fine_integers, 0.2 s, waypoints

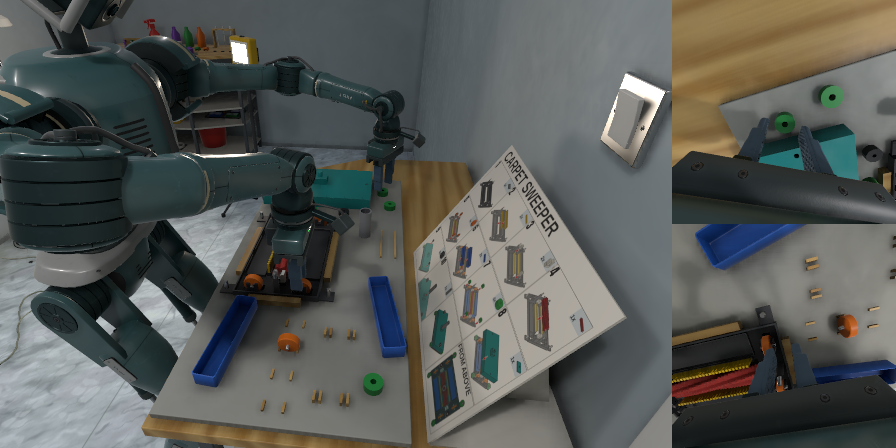R 421 -146 79, 0 0 -100, 0 -100 0, 23. L 564 293 48, 0 0 -100, -50 -87 0, 42. Base. Camera 553 -662 543, -10 83 -55, 99 12 0
42088,-14588,7942,-31378,21,20,2265,56368,29300,4825,30344,-8130,22,4236,0,0,0

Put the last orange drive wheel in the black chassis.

42387,-23538,7832,-31420,13,-74,2265,56365,29322,4926,30351,-8133,22,4236,-67,-8,-1
